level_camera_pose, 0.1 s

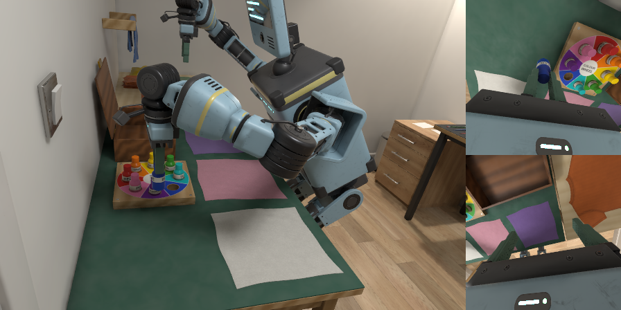R -167 230 1303, 0 100 0, -19 0 98, 110. L -140 384 676, 0 100 0, -33 0 94, 21. Base. Camera 551, 5 44 89, 99 -11 0
R458557576500600500481500598110 L465596419500600500467500594021 B500500500

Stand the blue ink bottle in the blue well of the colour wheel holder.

L467596429500600500472500596015
